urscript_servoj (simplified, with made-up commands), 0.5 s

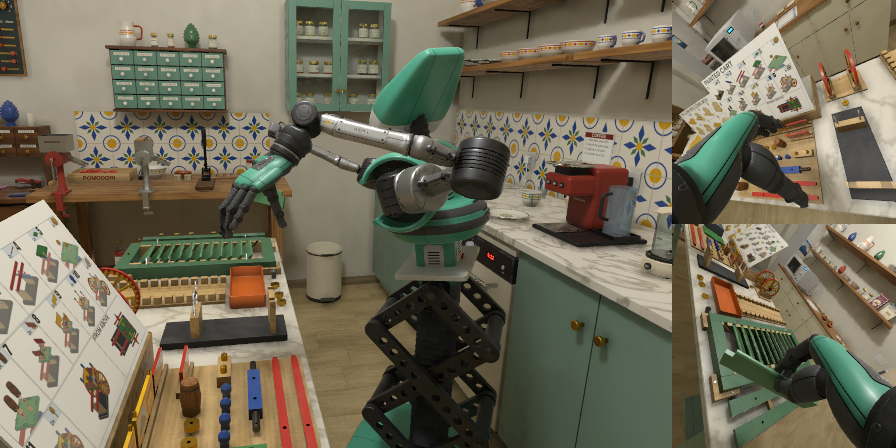R joints 82 32 -49 70 103 -79 -50, 606 -91 1062, 9 25 -96, 15 95 26, 2, tips 15 38 125, 24 56 126, 7 56 125, -10 43 56, -22 41 51. L joints 77 143 -50 125 93 -75 47, 235 567 1130, 1 0 -100, -57 -82 0, 96, tips 15 12 123, 21 -106 124, 4 -106 125, -13 -107 122, -28 -104 102. Torso joints 232. Base. Camera -238 1317 1366, 37 -90 -25, -92 -38 2
right: servoj([1.4384, 0.5578, -0.8488, 1.2181, 1.7946, -1.3723, -0.8661])
right: rq_move(249)
right: set_thumb([0.015, 0.038, 0.125])
right: set_index([0.024, 0.056, 0.126])
right: set_middle([0.007, 0.056, 0.125])
right: set_ring([-0.010, 0.043, 0.056])
right: set_little([-0.022, 0.041, 0.051])
left: servoj([1.3489, 2.4987, -0.8696, 2.1827, 1.6262, -1.3094, 0.8260])
left: rq_move(0)
left: set_thumb([0.015, 0.012, 0.123])
left: set_index([0.021, -0.106, 0.124])
left: set_middle([0.004, -0.106, 0.125])
left: set_ring([-0.013, -0.107, 0.122])
left: set_little([-0.028, -0.104, 0.102])
set_torso([0.232])
set_base([0.000, 0.000, 0.0000])

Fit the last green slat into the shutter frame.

right: servoj([1.1619, 0.7653, -0.8598, 1.7950, 1.4766, -0.8549, -0.3502])
right: rq_move(255)
right: set_thumb([0.017, 0.052, 0.120])
right: set_index([0.022, 0.050, 0.123])
right: set_middle([0.005, 0.050, 0.123])
right: set_ring([-0.011, 0.042, 0.056])
left: servoj([1.3488, 2.4989, -0.8699, 2.1831, 1.6253, -1.3089, 0.8264])
